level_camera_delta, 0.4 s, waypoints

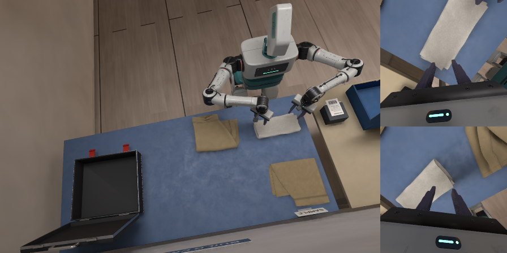R 288 1472 602, 12 99 0, -77 9 64, 53. L 503 1472 634, -11 99 -3, -77 -7 64, 53. Base. Camera 1556, -11 92 36, 99 12 0

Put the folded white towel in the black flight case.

R496502484496459500506 L511501490506459502503 B500500500
